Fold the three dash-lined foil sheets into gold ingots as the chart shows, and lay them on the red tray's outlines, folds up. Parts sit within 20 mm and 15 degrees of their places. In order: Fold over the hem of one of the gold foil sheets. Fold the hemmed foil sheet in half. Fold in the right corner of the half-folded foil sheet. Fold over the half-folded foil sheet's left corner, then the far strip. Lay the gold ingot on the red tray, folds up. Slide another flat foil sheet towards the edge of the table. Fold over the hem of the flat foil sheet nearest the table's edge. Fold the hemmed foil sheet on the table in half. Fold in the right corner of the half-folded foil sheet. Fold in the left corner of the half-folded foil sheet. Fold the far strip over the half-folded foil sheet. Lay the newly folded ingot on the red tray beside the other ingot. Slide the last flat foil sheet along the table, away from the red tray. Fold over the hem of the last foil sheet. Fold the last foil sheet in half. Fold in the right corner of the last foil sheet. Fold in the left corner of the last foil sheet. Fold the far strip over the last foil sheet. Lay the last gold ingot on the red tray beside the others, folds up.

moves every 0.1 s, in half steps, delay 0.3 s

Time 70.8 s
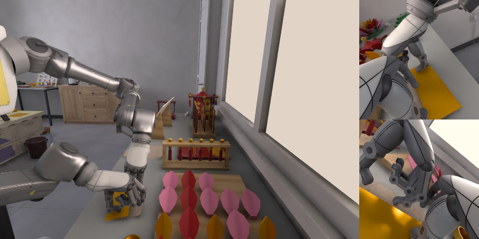C515 R461597365526597503596474512027t515521622i517580623m507547580r489544572e399526280 L453593384488599499488499599026t515479622i517420623m507453580r489457572e426526490

R492492496500500504500 L484520497500500494500
R483484485500500510500t500499501 L494512498
R465484479497498516500
R445496476497492522500e497466468 Li500499501
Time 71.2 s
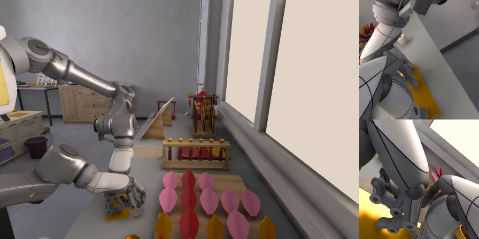C515 R461597364525597503596475512026t515522622i517580623m507547580r489544572e399526280 L446599384499600500488500599026t515479622i517420623m507453580r489457572e420533491

R443506480497490522500e497470472 Lt500499500
R457510486497492516500e499478482 Li500498501
R474510493498494510500
R488504497
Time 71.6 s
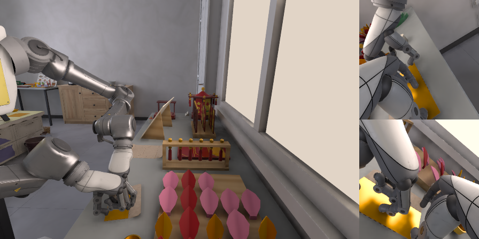C515 R451596360511599502598489516027t515521623i517580623m507547580r489544572e399519274 L446599383500600500488500599026t515480622i517421623m507453580r489457572e420534491

Lt500499501
hold
Lt500499501i499497502
R504502500500496500500 Lt500499501
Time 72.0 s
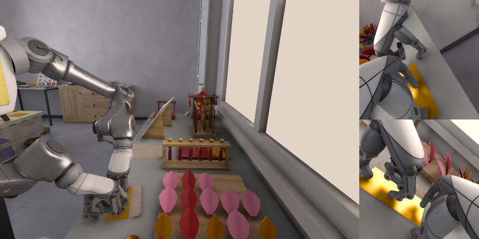C515 R447598359507600501598493519027t515521623i517580623m507547580r489544572e399518273 L446599383500600499488501599026t515479622i517421623m507453580r489457572e420534492

R514510499500490502500
R522512499500488502500 Lt500499500
R522506501500494502500
R516500503500498500500t500501500
R510496500502500496500 Li499496501
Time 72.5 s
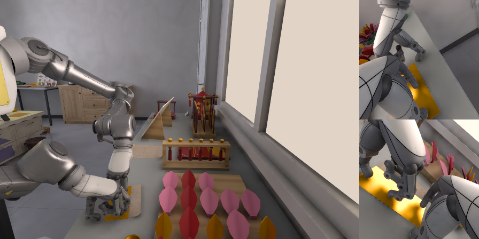C515 R449599359506600501597494523028t515520622i517580623m507547580r489544572e399517273 L446599383500600500488501599026t515479623i517421624m507453580r489457572e420534492

R504492500502500494500
R502490500502500492500t501503500
R492492500t501504500
R478498495
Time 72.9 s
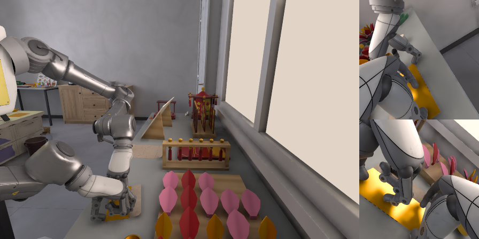C515 R453599360506600502597493525029t514519622i517580623m507547580r489544572e400516274 L446599383500600499488501599025t515478622i517420623m507453580r489457572e420534492

R476500495
R484500495500500502500t500499500
Lt500501500
hold
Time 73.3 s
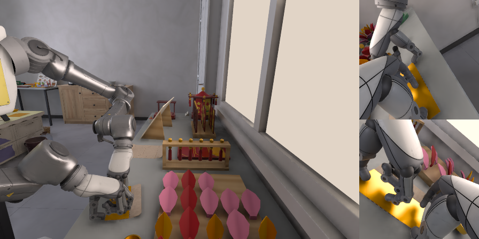C515 R450598359509600502596490525026t515522622i517580623m507547580r489544572e398518271 L446599383500600499488501599025t515478622i517420623m507453580r489457572e419534492

hold
R502502498500498498500
R506506498500496496500e500502502 Lt500501500
R512506501e504502506
R514500503502500498500e504500506 Lt500501500
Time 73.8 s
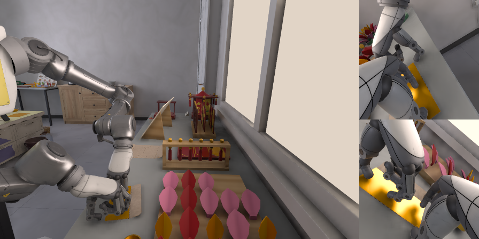C515 R449598359508600502596491525027t515521622i517580623m507547580r489544572e398518271 L446599383500600499488501599026t515478622i517420623m507453580r489457572e419534492

R510496500502500494500
R506490500503500488500
R500486500505500482500
R498484500507500478500
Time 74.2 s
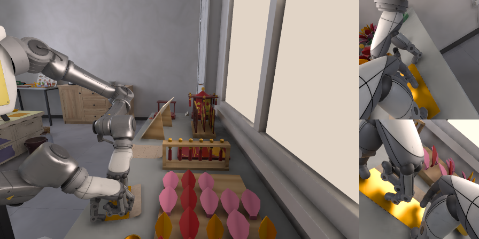C515 R452599359510599503596489527028t515520622i517580623m507547580r489544572e398518272 L446599383500600499487501599026t515479622i517420623m507453580r489457572e419534492

R498484500507500476500t501503499
R498484504507500476500
R500484506507500482500t501504499e486522497
R500488506505500488500e496510502
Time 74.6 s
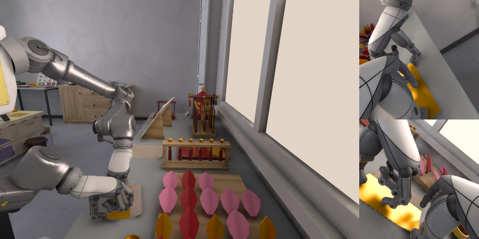C515 R453596360523597506593476526029t514519623i517580623m507547580r489544572e394522270 L446599383500600499487501599027t515479622i517419623m507453580r489457572e419534492

R494494500500500496500t500502500 L498506500
R484502493498500504500t500499501 Lt500500501
R484506489498500510500
R488508490497500512500 Li500497502
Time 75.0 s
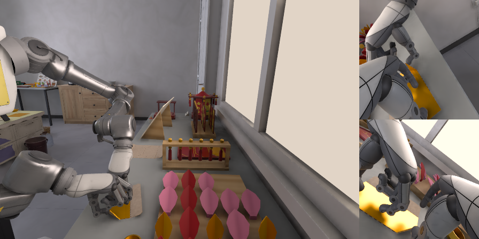C515 R453593361534594509590465525025t515523622i517580623m507547580r489544572e391527269 L446599383500600499487501599027t515479622i517419623m507453580r489457572e419534492

R494506492498500510500
Li500498502
hold
hold
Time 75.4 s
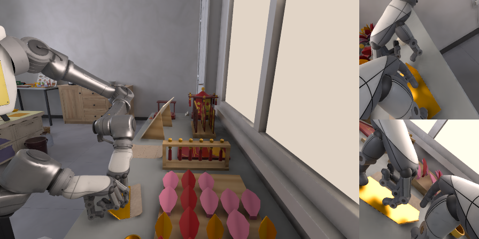C515 R451595359527596507592472526027t515521622i517580623m507547580r489544572e392525268 L446599383500600499488501599027t515479622i517419623m507453580r489457572e420534491

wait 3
R500500500
hold
hold
Lt500500499
Li499498501
R502502498500498500500
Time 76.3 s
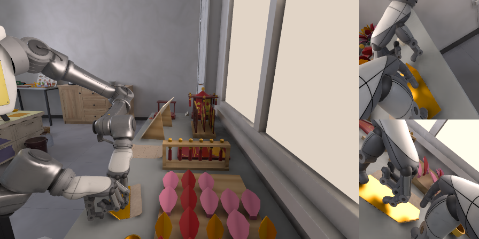C515 R451595359526596507593473526027t515521622i517580623m507547580r489544572e392525268 L446599383500600499488501599026t515479622i517420624m507453580r489457572e420534491

R506510496500494502500
R510512500500494502500 Lt500500501
R514506509500496502500
R517496519
R521486525e525488525
R521486527
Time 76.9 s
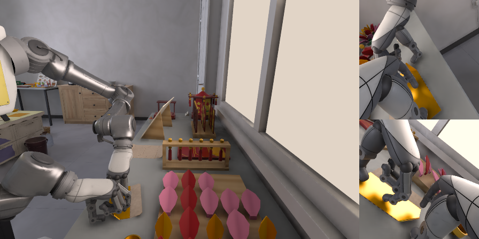C515 R452597359525596508592474529027t515521622i517580623m507547580r489544572e392525268 L446599383500600499488501599026t515479622i517420623m507453580r489457572e419534492

R519492525
R513502519 L498504502
R510510508 L496500504
R504512504 L496496508502488500500
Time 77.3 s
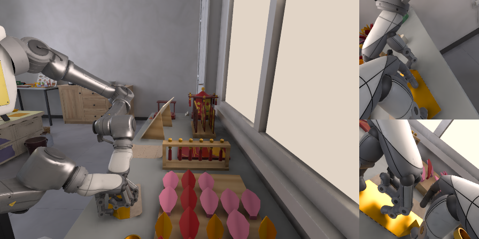C515 R457596363524597508592474529027t515521623i517580623m507547580r489544572e396523272 L446599383500600499488501599026t515479622i517420623m507453580r489457572e420534491

L496492510500464498500
R496498498500498498500 L494488510500448498500
R494490494498494498500 L494488510500442498500i500502499
R492484490494482500500 L494488510500440496500
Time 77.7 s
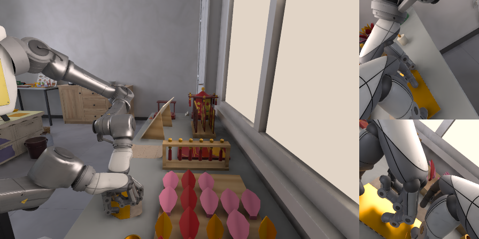C515 R459597366524597508592474529027t515521622i517580623m507547580r489544572e397524276 L446598384500600500481500598027t515479623i516417625m507453580r489457572e416538493

R489482486488464501500e513440479 L492490512498440496500
R481486485484450501500e515426477 L492492512498440496500
R477490487484444503500e513428481 L492494512500440496500
R475496487484444503500e512434489 L490494512500440496500
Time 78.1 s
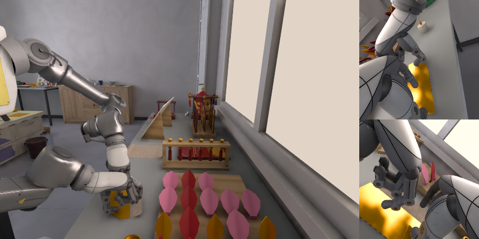C515 R459595365524597507590475536027t515521622i517580623m507547580r489544572e398522274 L445596386501600499447502585027t515479623i516419624m507453580r489457572e406548493

R472500489484444503500e516438499 L490496512500440498500
R470504495484444503500e522440511 L490500512500440498500
R470506501484444503500 L490504508500440496500
R474506507482444503500 L492508502500440496500
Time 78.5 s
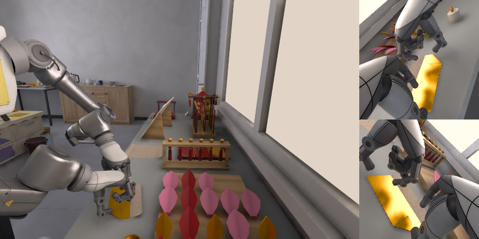C515 R454594363521598504570482569027t515521622i517580623m507547580r489544572e400507270 L443595389504600498416504554027t515479623i516419624m507453580r489457572e393561487

R477508515482444503500 L496510496502442498500e475544417
R483508517484452503500 L498512492502448498500e487534423
R487506513488464503500 L500510492500460498500
R492508510492478502500 L498504496500476498500
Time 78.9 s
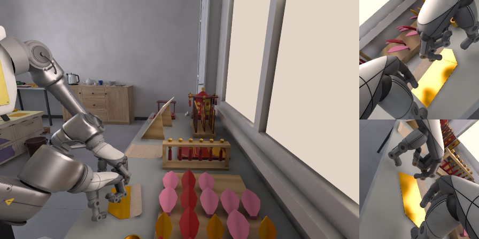C515 R448595363519598499532495595027t515521622i517580623m507547580r489544572e407493277 L442596391506600499401506508027t515479623i516419624m507453580r489457572e382575470

R494514504498490502500 L498500498502490500500
R496514502
R498508500500500500500
hold
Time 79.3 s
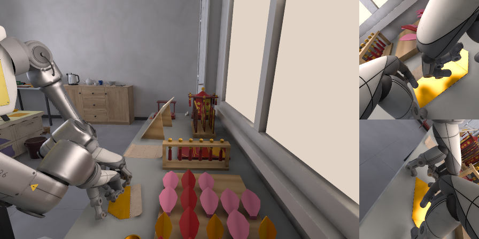C515 R446598365518598496509503600027t515521622i517580623m507547580r489544572e411489284 L442597390507600501402507483027t515479623i516419624m507453580r489457572e380578461

hold
hold
hold
Ri500501502 L500498500
hold
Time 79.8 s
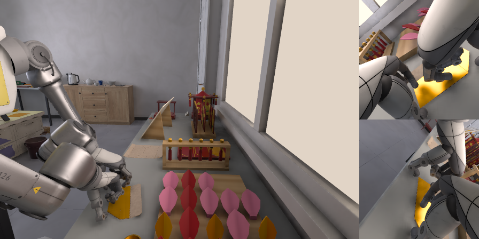C515 R446599366518598496508502600026t515521622i517580622m507547580r489544572e411490283 L442598390507600502402507483027t515479623i516419624m507453580r489457572e380578461

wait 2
L504508498500500502500
L510514498
Ri500502502 L516510501498500502500
L518504505
L516500505500500498500t500499500
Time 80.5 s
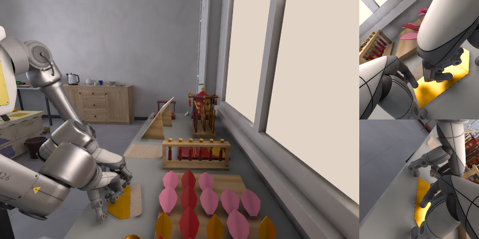C515 R446599366518598497508502600026t515521622i517579623m507547580r489544572e411490283 L443599390506600501402506483026t515479623i516419624m507453580r489457572e381578461

L508496502502500496500
L504492502502500492500t500498500
Ri499503501 L500490500502500490500t500497500
L486494497500500496500
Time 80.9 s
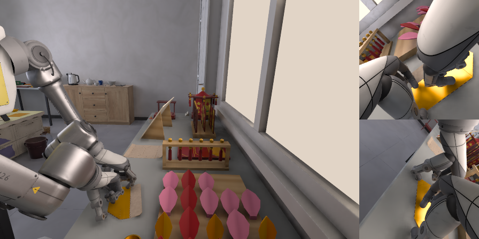C515 R446599365518598497508502600026t515521622i517580624m507547580r489544572e411490283 L446599390506600501402506483028t515481622i517420624m507453580r489457572e382578461

L474500495t501497500
L480502495500500502500t500499500
L492500498
Lt500501500
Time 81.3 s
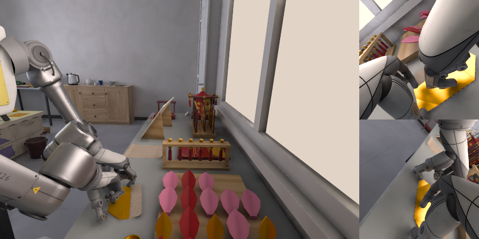C515 R446599365518598497508502600026t515521622i517580623m507547580r489544572e411490283 L445598390509600502402509483026t515479622i517420624m507453580r489457572e380578461

hold
L498498500
hold
L502504500500504498500
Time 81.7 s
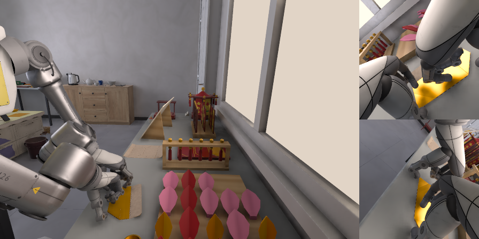C515 R446599365518598497508502600026t515521622i517580623m507547580r489544572e411490283 L443598389509600502402509483026t515478622i517420624m507453580r489457572e380579461

L506508502500506496500e509492516
L512506505
L518502505
L514496503500500494500
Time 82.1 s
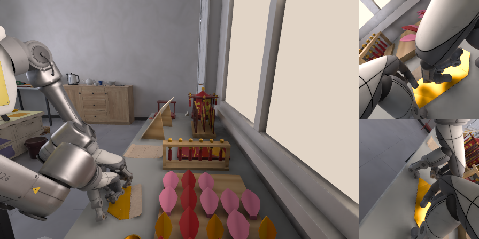C515 R446599365518598497508502600027t515521622i517580623m507547580r489544572e411490283 L444599389510600502402510485026t515479622i517420624m507453580r489457572e381578462

L506492500503500488500
L500488500503500482500
L500484500503500478500t500497500
L500484498503500476500
